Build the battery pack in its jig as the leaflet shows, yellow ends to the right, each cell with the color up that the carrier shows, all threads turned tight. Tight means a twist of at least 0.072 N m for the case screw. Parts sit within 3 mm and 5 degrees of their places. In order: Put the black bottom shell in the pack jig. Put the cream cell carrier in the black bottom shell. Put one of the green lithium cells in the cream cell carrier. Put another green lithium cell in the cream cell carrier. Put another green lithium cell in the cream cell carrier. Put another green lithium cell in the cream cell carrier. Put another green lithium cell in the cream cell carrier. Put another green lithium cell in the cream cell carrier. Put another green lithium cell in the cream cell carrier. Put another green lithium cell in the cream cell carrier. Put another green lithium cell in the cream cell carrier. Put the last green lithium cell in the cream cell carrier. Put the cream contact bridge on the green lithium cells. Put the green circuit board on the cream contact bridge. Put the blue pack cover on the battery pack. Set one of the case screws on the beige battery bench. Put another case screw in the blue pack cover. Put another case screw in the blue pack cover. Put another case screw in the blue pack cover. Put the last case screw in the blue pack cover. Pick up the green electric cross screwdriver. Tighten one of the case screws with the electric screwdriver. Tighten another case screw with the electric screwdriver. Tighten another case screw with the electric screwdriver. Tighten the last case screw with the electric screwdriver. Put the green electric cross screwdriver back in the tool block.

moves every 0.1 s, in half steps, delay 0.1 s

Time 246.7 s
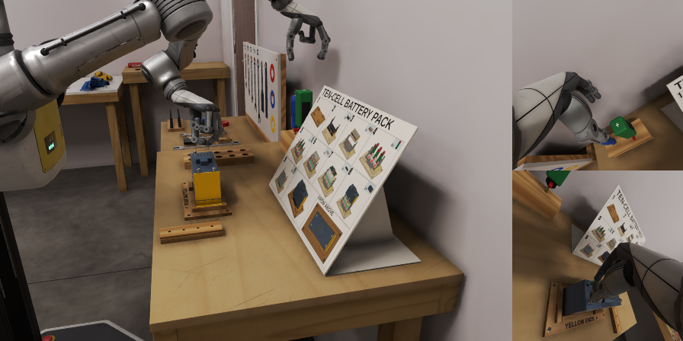C522 R462583502508595470595484473000t518541622i519558624m507547575r489545566e459500452 L530533548501600503402501478069t512492634i526407635m507406635r489456571e426493577

Rt499502499
Rt499503499
Rt499503499
R496502500t499503499
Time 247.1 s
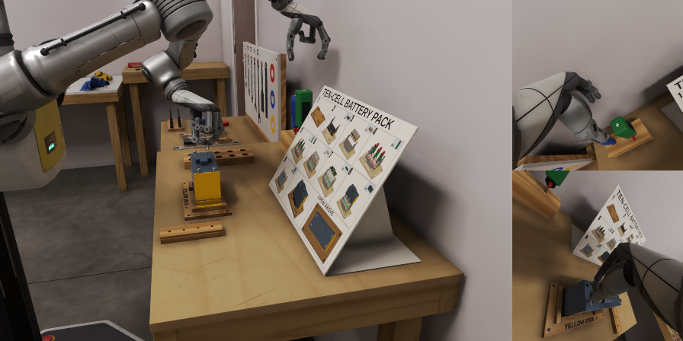C522 R462583502508595470595484473000t518541622i519558624m507547575r489545566e459500452 L530533548501600503402501478069t512492634i526407635m507406635r489456571e426493577

R494508502t499503499e495500512
R496510500t499503499e493494512
R500508496t499503499e494490506
R500504494t499503499e494488502
